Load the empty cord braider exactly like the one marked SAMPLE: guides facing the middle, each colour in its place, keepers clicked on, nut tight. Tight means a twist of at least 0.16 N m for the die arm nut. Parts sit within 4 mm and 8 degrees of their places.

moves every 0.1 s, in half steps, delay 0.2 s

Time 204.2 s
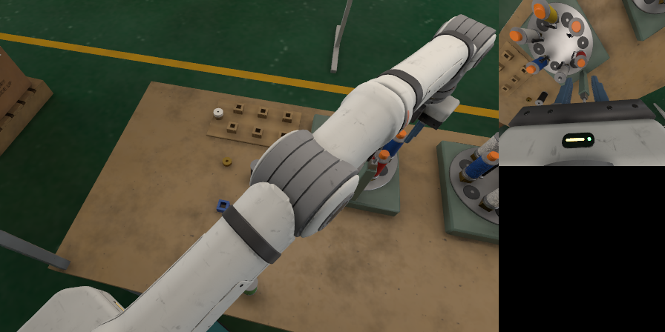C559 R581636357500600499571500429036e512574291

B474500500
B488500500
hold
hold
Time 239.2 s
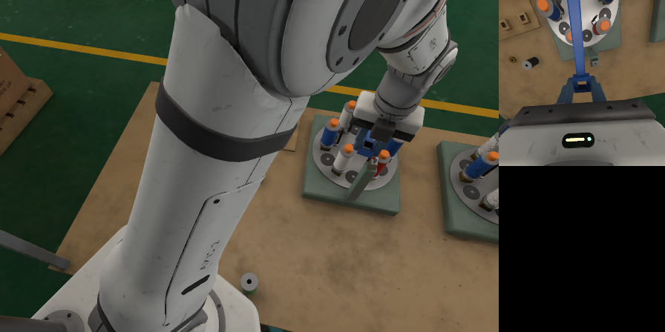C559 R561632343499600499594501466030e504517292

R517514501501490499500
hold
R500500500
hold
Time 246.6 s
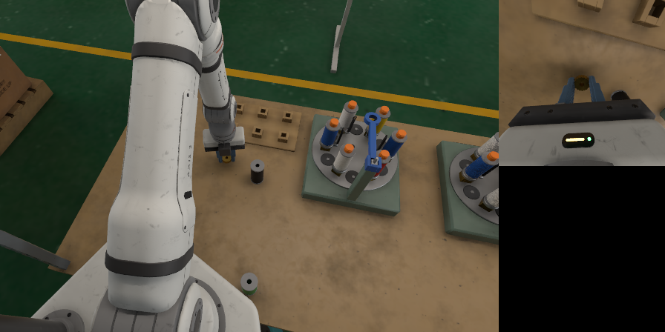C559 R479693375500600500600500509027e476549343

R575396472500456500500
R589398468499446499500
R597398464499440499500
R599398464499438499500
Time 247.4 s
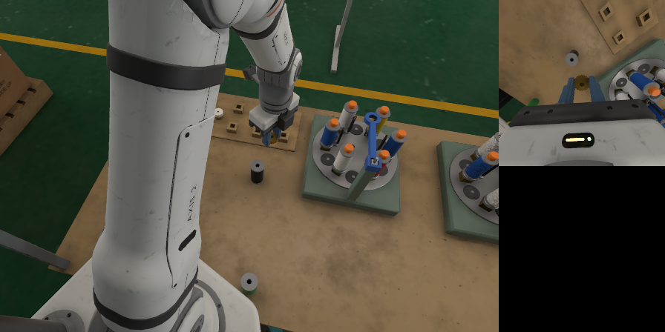C559 R513649363499600501569500572027e489520310

R602420464499440499500
R602448464499440499500
R601478465499438499500
R601496465499438499500
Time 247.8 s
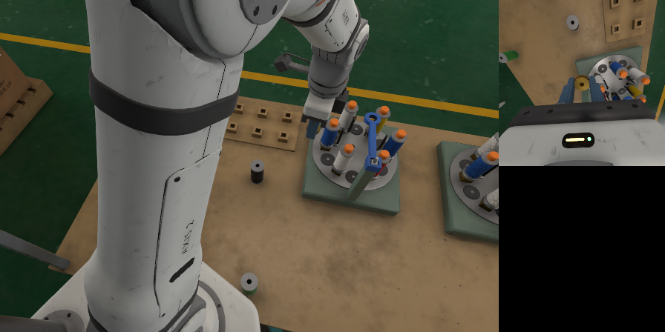C559 R535630355500600501530500595027e492514296

R601504465500440500500
R594518466500444500500
R584532470499448499500
R562536479499462499500
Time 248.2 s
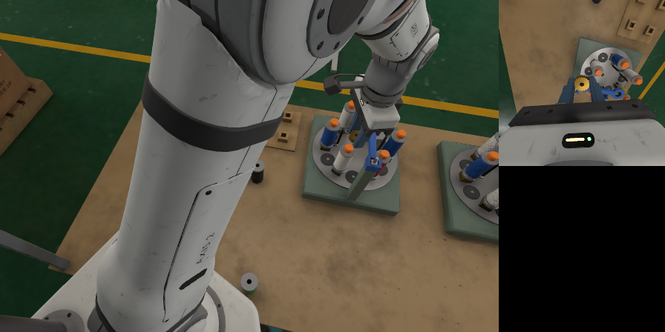C559 R556630348499600500485499599027e501517294

R537530488501476499500
R516516494501488499500
hold
hold
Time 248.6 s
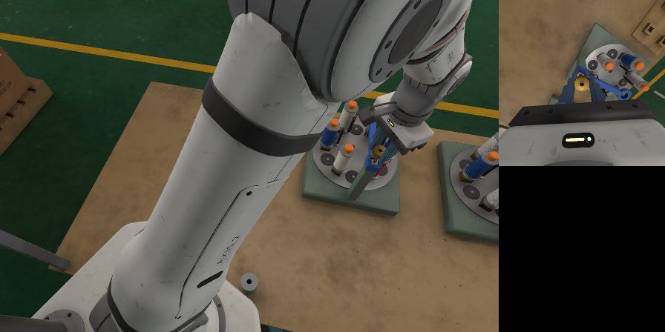C559 R567636344499600500462500593027e511522296

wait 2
R500502497
R500506497
R501516499
R500522500
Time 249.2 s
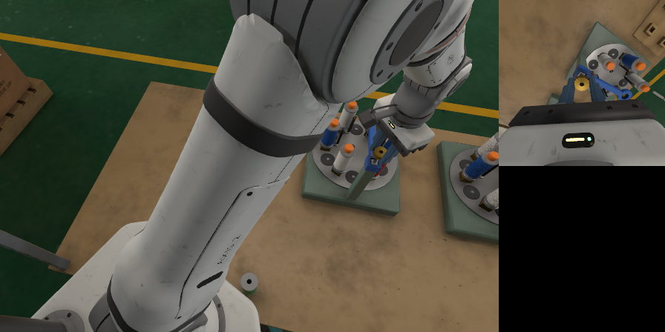C559 R568637343500600500461500592027e511522296

R500520500
R500514500
hold
R500502500
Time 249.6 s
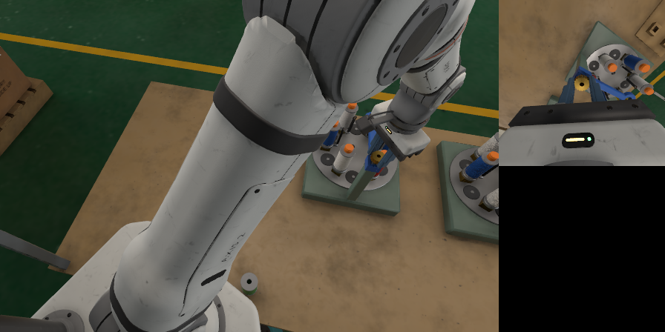C559 R568641343500600500461500592027e513523297

hold
hold
R500500500500546500500
R500500500500592500500
R500500500500610500500
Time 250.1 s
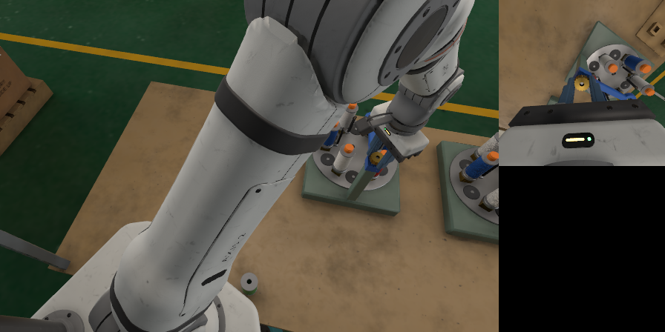C559 R568642343500600500464500593027e513524297

R500500500500612500500
R500500500500612500500
R500500500500612500500
R500500500500612500500
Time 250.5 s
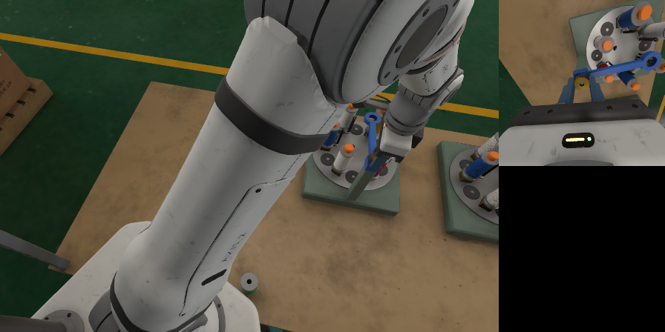C559 R568642343500600500544500590027e513524297

R500500500500612500500
R500500500500612500500
R500500500500612500500
R500500500500610500500
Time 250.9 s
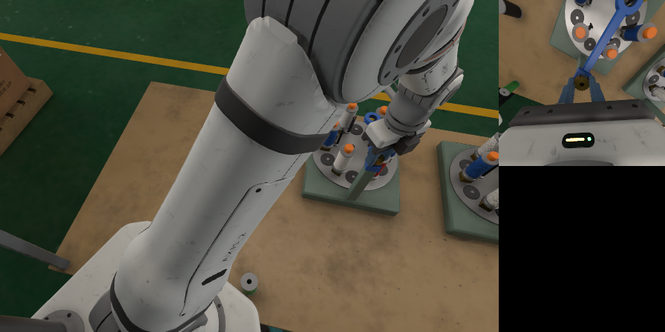C559 R568642343500600500596500528027e513524297

R500500500500610500500
R500500500500612500500
R500500500500612500500
R500500500500612500500
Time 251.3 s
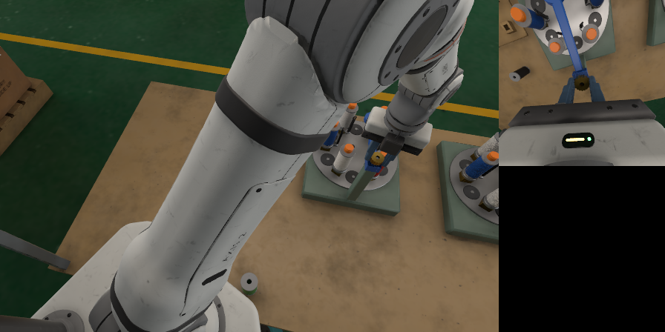C559 R568642343500600500586500449027e513524297

R500500500500612500500
R500500500500612500500
R500500500500612500500
R500500500500612500500
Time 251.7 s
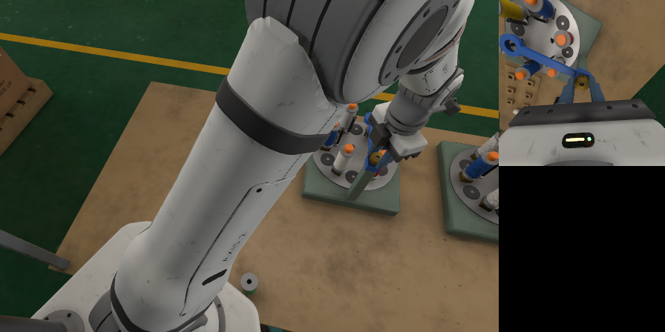C559 R568642343500600500520500402027e513524297

R500500500500612500500
R500500500500612500500
R500500500500612500500
R500500500500612500500
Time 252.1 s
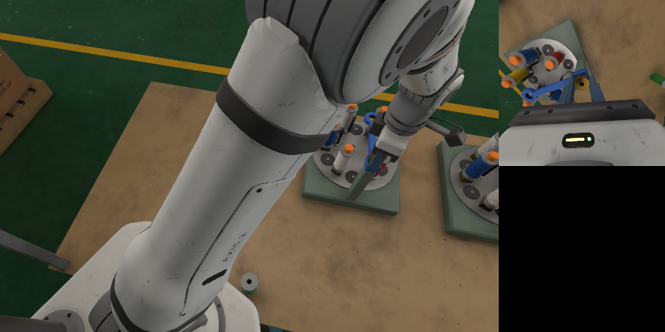C559 R568642343500600500449500414027e513524297

R500500500500612500500
R500500500500610500500
R500500500500610500500
R500500500500612500500
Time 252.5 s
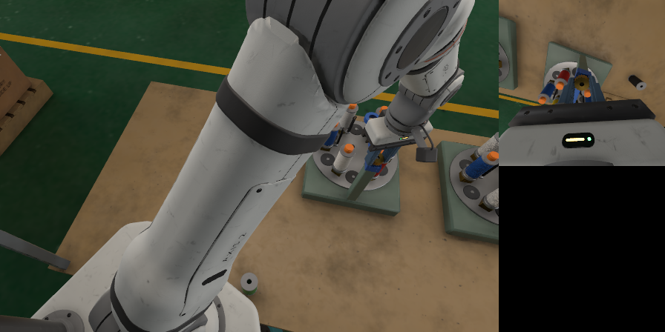C559 R568642343499600500402499480027e513524297

R500500500500606500500
R500500500500566500500
R500500500500524500500
hold
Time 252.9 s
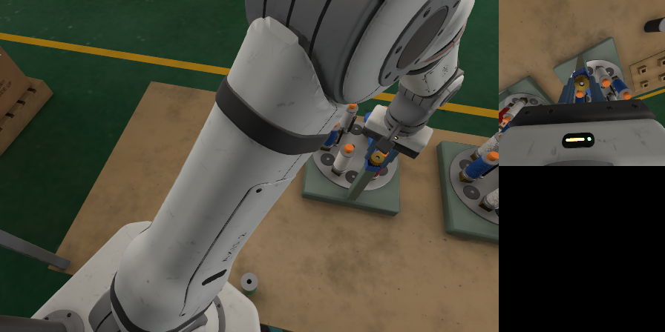C559 R568642343499600500422499562027e513524297

hold
hold
hold
R501500501
hold
hold
R501500501500500500516
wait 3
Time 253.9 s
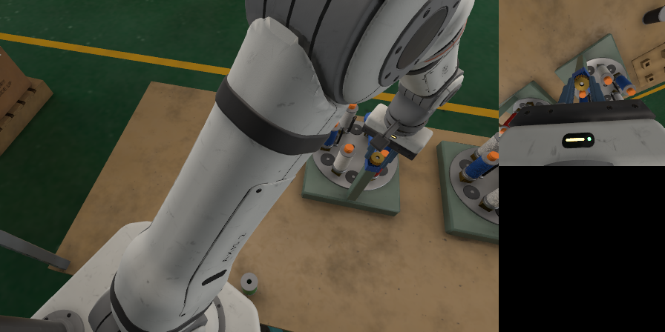C559 R568642343499600500424500565027e513524297

hold
hold
R500500500500474500500
R500500500500430500500
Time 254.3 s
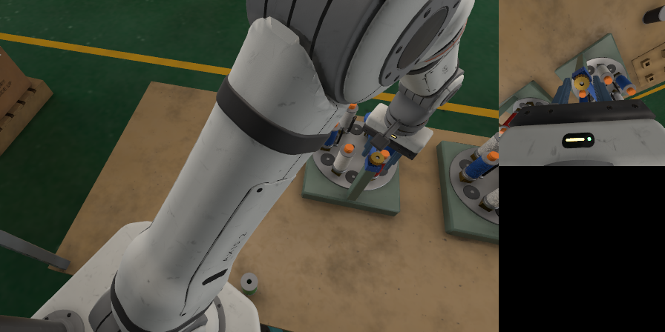C559 R568642344499600500424500565043e514524297

R500500500500398500500
R500500500500388500500
R500500500500386500500
R499498499500386500500
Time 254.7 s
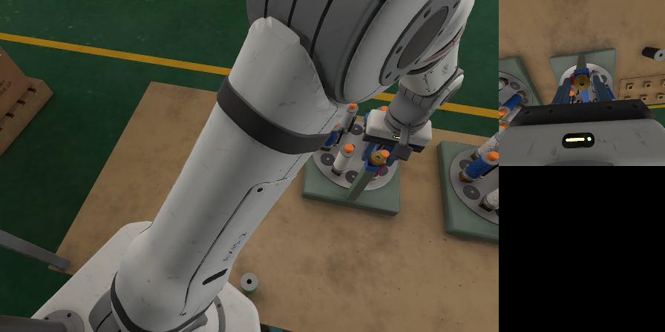C559 R568642344500600500401500516043e514524298

R499498499500386500500
R500498500500386500500
R500500500500386500500
R500500500500386500500
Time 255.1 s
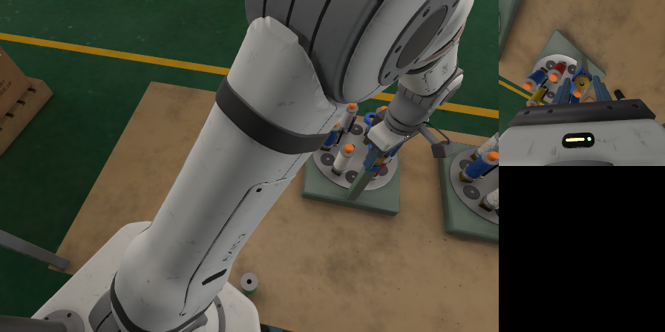C559 R568642343500600500423500437043e513524297

R500498500500388500500
R500498500500388500500
R500500500500386500500
R500500500499386501500
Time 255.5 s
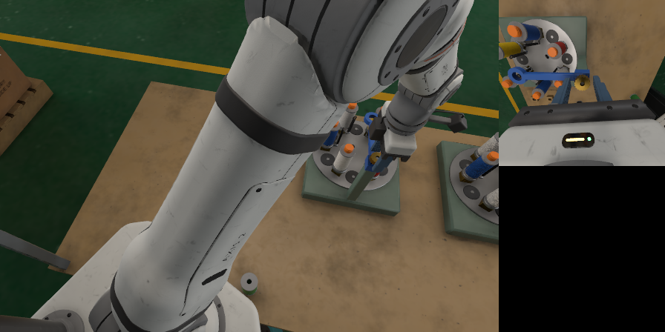C559 R568642344500600500496500400043e513524297

R500500500499386501500
R500498500500386500500
R499498499500386500500
R499498499500386500500
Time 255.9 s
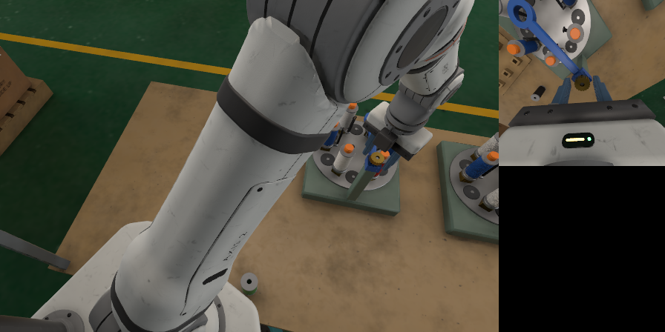C559 R568642344499600500565500424043e513524298

R500500500500386500500
R500500500500386500500
R500500500500386500500
R500498500500388500500
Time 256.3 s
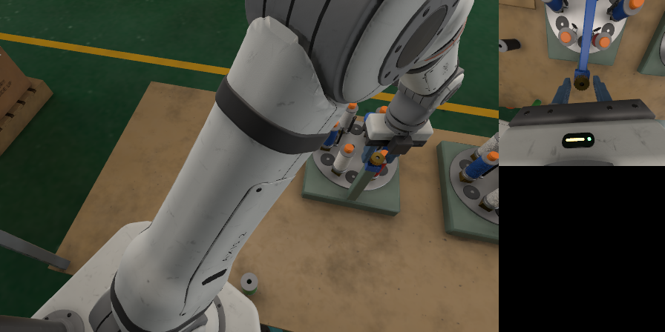C559 R568642344500600500600500498043e513524297

R500498500500388500500
R500498500500386500500
R500500500500386500500
R500500500500386500500
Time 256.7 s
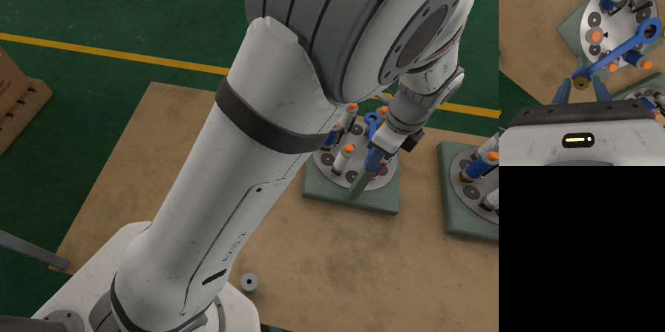C559 R568642344500600500560500580043e513524297

R500500500500386500500
R500498497500386500500
R500498497500412500500
R500500500500456500500
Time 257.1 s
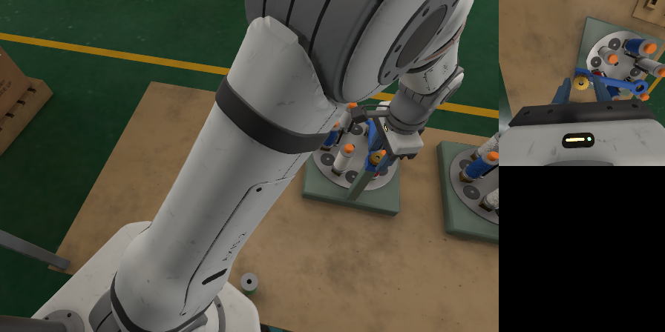C559 R568642344500600500479500598043e513524298

hold
hold
hold
R499498499500502500460
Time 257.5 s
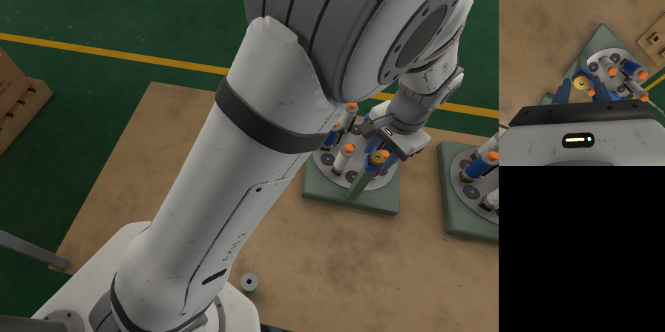C559 R568642344500600500451500587043e513524297

R500498500500500500460
R500500500500500500460
R500500500501500501463
hold
R500500500500500500500
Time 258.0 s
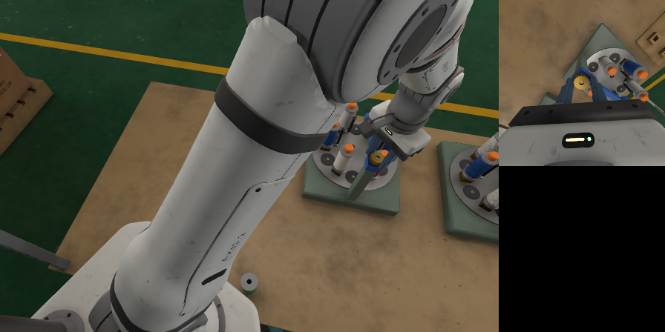C559 R568641344500600500451500587032e513524297

R500500500500526500500
R500500500500570500500
R500500500500602500500
R500500500500612500500
